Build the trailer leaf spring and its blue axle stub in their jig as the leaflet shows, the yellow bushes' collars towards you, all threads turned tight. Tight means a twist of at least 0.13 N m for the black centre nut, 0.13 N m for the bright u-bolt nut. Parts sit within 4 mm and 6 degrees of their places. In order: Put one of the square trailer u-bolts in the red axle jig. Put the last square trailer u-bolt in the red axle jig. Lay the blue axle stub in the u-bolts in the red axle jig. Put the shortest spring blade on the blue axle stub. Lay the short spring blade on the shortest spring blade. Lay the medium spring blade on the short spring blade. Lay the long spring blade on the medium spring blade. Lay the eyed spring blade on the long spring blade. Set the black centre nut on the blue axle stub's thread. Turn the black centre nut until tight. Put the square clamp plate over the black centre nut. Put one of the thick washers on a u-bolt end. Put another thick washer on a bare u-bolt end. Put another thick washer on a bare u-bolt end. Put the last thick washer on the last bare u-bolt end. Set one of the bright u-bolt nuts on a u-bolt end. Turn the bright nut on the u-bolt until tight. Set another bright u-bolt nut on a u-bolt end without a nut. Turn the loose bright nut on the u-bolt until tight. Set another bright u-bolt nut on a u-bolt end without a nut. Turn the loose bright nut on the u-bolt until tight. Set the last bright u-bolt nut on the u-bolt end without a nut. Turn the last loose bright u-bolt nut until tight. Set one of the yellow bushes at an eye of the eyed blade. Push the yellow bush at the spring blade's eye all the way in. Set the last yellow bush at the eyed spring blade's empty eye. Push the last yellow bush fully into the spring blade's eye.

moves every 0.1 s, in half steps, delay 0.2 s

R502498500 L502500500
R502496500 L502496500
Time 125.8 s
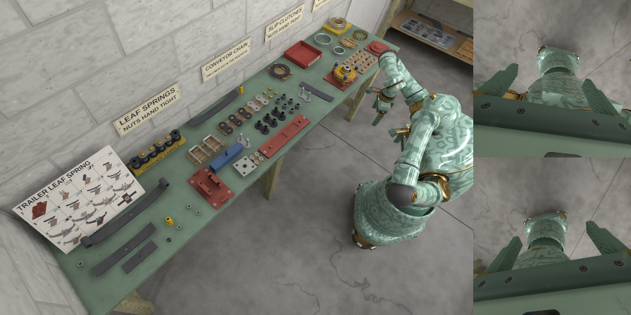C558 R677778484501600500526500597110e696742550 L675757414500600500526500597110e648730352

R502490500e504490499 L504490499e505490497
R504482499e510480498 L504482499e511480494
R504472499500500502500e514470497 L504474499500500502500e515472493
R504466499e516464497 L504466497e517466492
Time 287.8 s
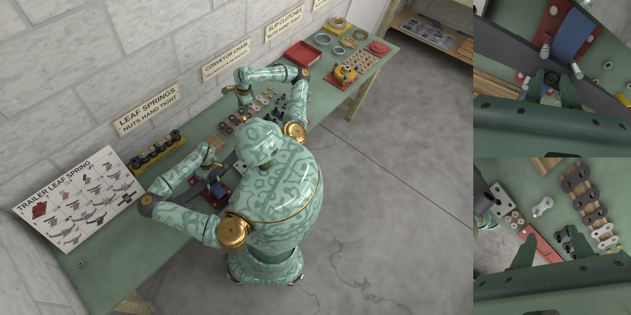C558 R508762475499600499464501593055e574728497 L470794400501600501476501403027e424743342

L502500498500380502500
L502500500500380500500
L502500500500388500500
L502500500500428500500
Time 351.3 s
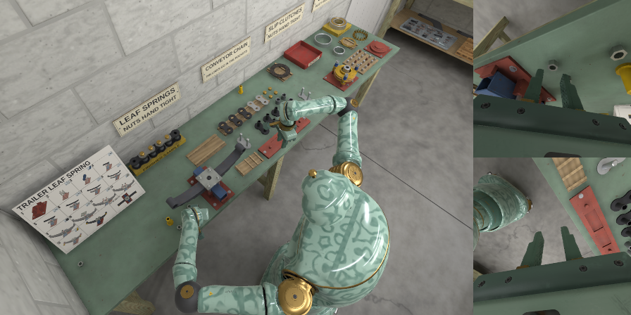C558 R552761426498600498463501593031e619726449 L458809365496589545401501488030e466742269

hold
L501508504
L500520510
L501530514498498500500
L499530515
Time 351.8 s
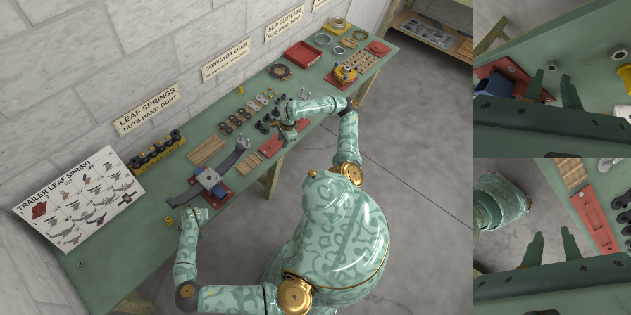C558 R552761426498600499463501593031e619726449 L458810366496589545401501488030e467743270

L501524512
L499516506
R500498500 L501508504
hold
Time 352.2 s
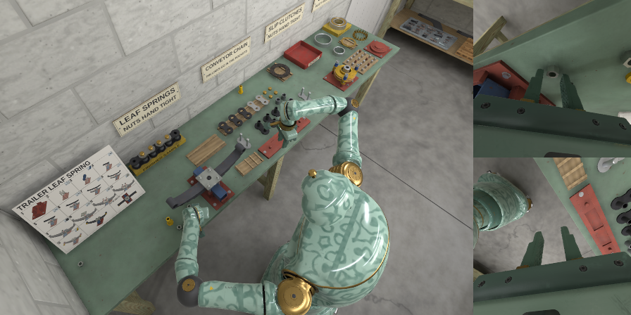C558 R552761426498600499463501593031e618726449 L458816369495590544401501487030e467746274

hold
L500498498502500500470
hold
hold
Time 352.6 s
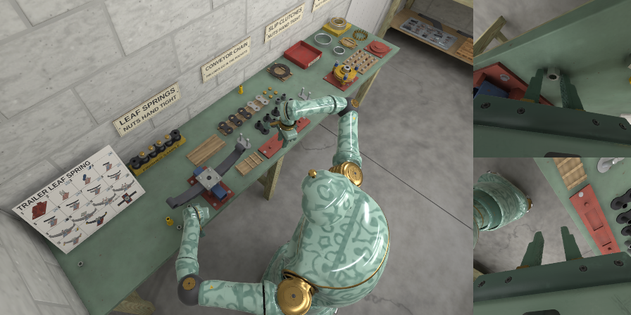C558 R552761427498600499463501593031e618726449 L458817369495590544401501487030e467747274

hold
R502500500
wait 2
L502480500
L500456500
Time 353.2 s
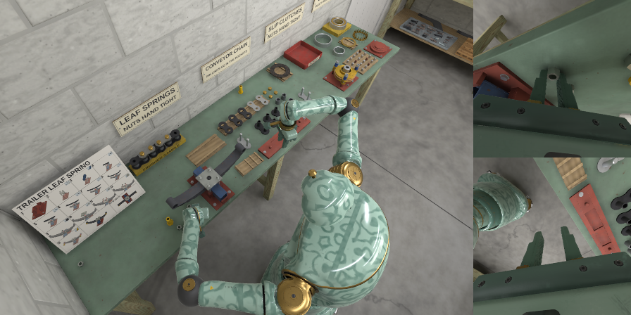C558 R552761427498600499463501593031e619726449 L458817369495589545401501487018e467747274

L500424500
L502400500
L502388500
L502388500
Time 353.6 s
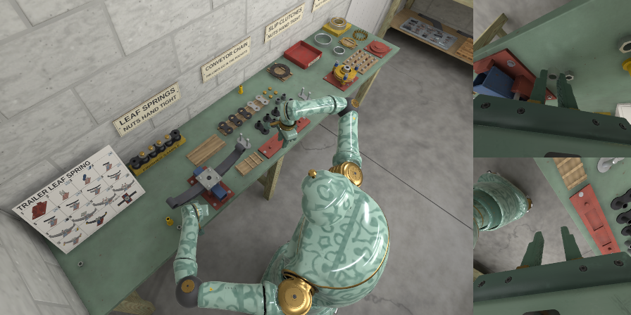C558 R552761427498600499463501593031e619726449 L458803369495589545401501487018e466739272

L500388502
L500386502
L502386500
L502388500
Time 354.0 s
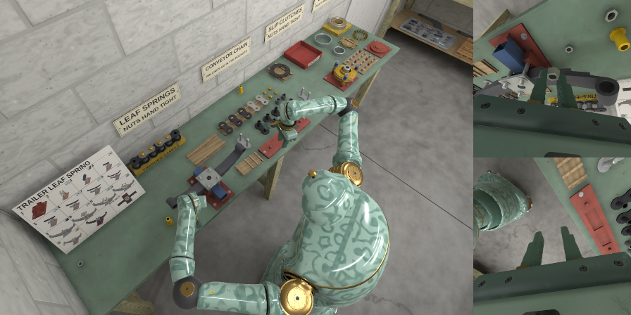C558 R552761427498600499463501593031e619726449 L458779369495589545401501488018e467727271

L500388500e515434505
L502396500e516438509
L502436500e509466506
L500490500
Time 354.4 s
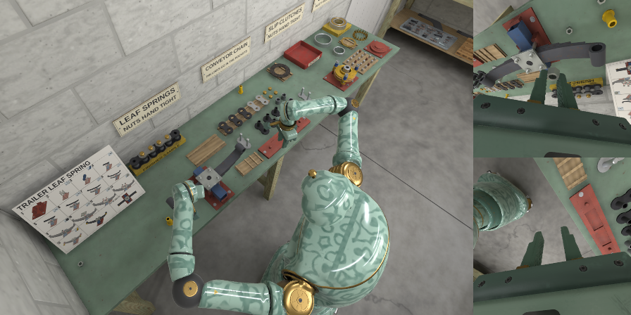C558 R552761427498600499463501593031e619726449 L458757369495589544401501488018e470715271

L498550500
L498590498
L500602498
L502594498
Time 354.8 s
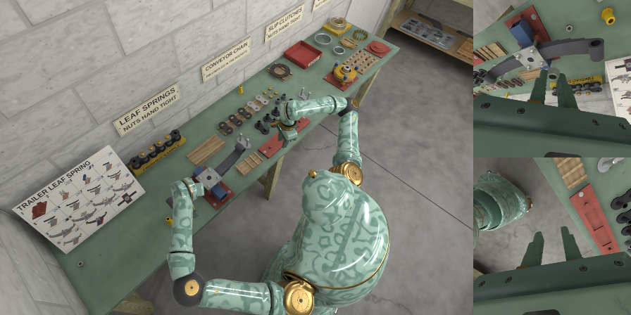C558 R552761427498600499463501593031e619726449 L458764369495590544401501488018e469718271

L502568500
L502542500
L502518498
hold
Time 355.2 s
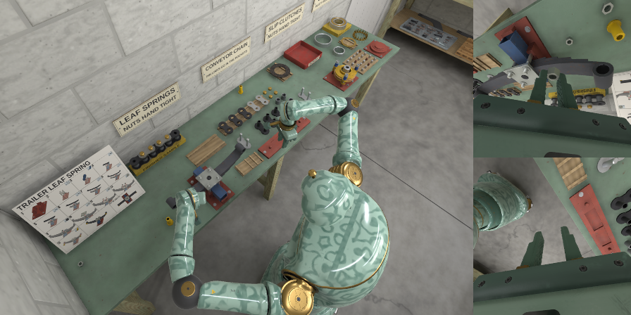C558 R552761427498600499463501593031e619726449 L458779369495589545401501488018e467726271

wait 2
L500500500
B502500499
B504501498
B506502496
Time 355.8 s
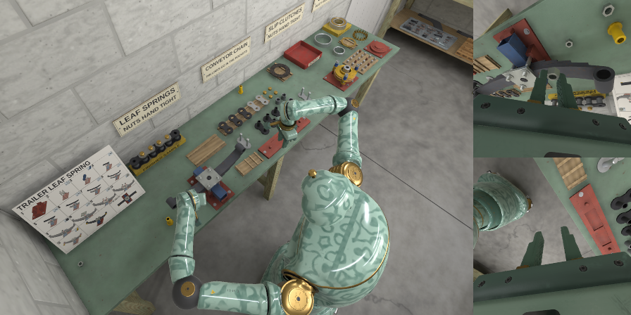C558 R552761427498600499463501593031e618726449 L458779369495589545401501488018e467727271

B508502495
B511502494
B513502494
B514503492
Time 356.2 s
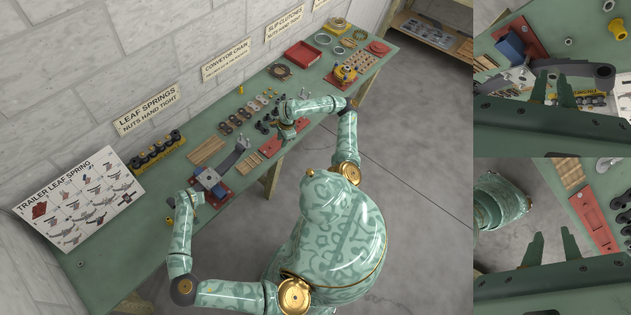C558 R551761428498600499464501593031e617726450 L456779371496589545401501489018e463727274

B516503491
B518504490
B519504490
B521504489
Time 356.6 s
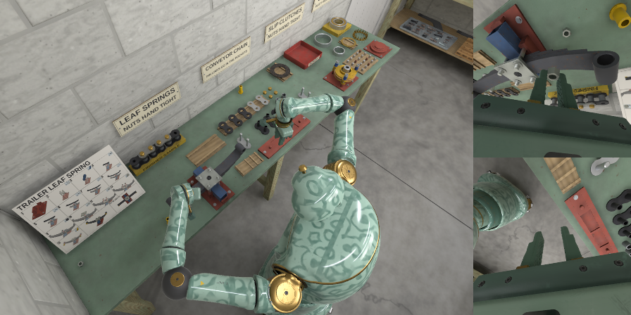C558 R548761431498600499466501594031e614726452 L452779376497589545400501491018e456727279

B522504488
B523505487
B524505486
B526505486
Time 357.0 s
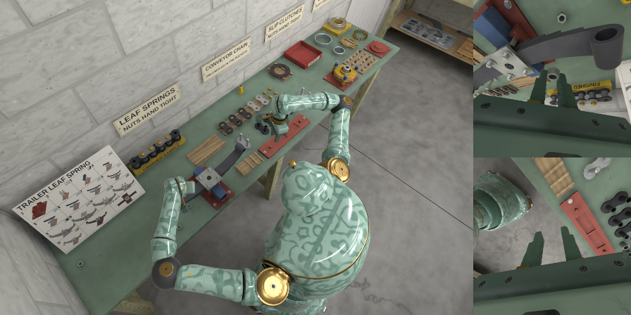C558 R543761435498600499470501595031e610726454 L445779384498589545400501495018e446727287

B526505486
B527506486
B527506485
B527505485
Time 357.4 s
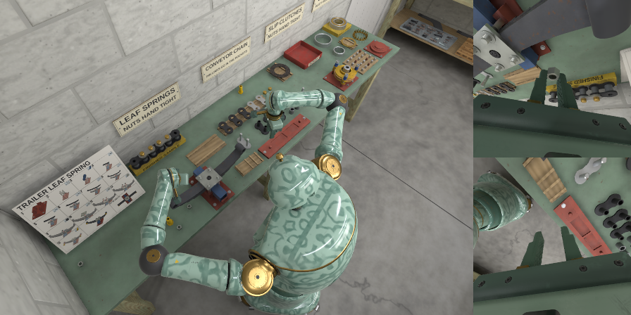C558 R538761441498600499474501596031e606726457 L438780394500589545400501499018e435727297

B527505485
B527505485
B527506485
B526505486
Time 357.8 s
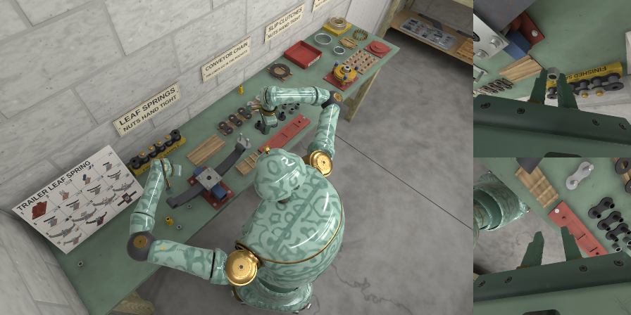C558 R533761447498600499478501597031e601726460 L431779404502589545400501503018e424727307

B526505486
L502498500 B525505486
B524505487
B523505488
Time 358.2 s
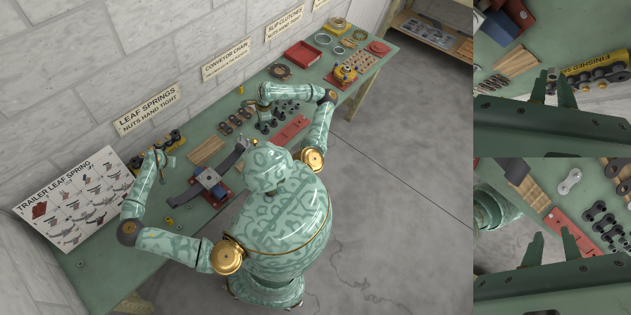C558 R528761453498600499482501598031e597726463 L425779415504589545400501507018e413727318

B521504488
B520504489
B518504490
B517504491
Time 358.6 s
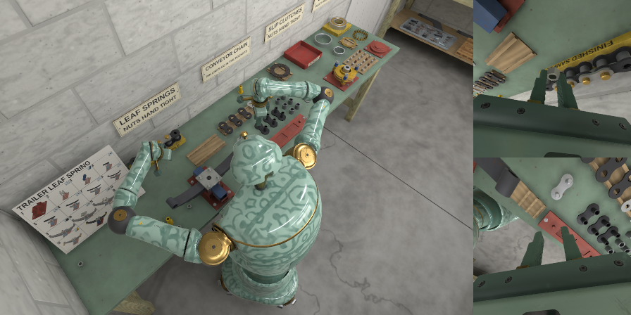C558 R524761458498600499485501599031e594726466 L419780424506589544401501511018e405727327

B515503492
B513502493
B511502494
B509502495
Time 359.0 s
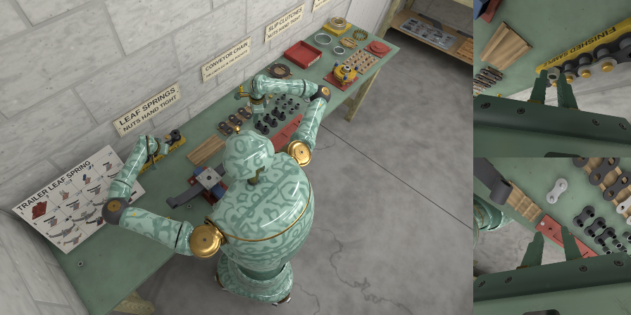C558 R521761462498600499488501599031e591726468 L416780430507589544401501513018e399727334

B507502496
B505501497
hold
hold
